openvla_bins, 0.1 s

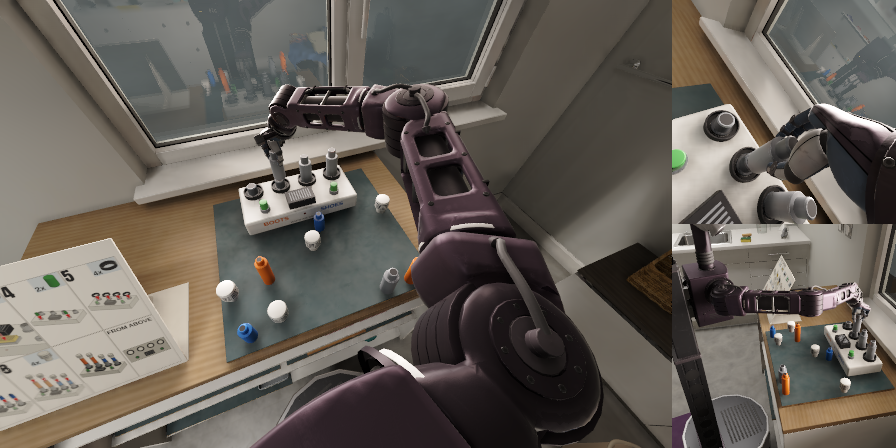R -170 -182 666, 0 61 79, -66 -60 46, 28, tips 12 18 104, 20 58 105, 5 58 105, -9 36 47, -18 35 43. Base. Head -37 51. Camera 590, 0 -61 -79

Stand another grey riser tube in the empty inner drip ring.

128 130 129 128 128 128 41 128 128 128 128 128 128 128 128 128 128 128 128 128 128 128 128 128 128 128 128
